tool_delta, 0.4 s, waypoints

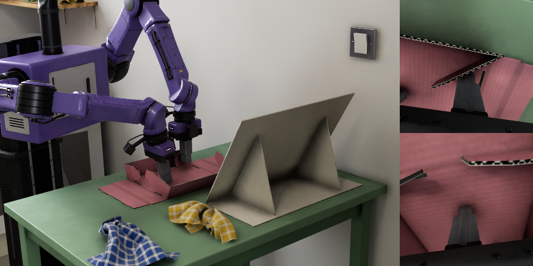R -117 668 1793, 16 98 12, -61 0 79, 0. L -61 650 1914, 1 100 0, 79 0 61, 0. Base. Camera 685, -1 28 96, 100 3 0

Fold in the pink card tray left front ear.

R501499514500501500500 L514483502500501500500 B501500500
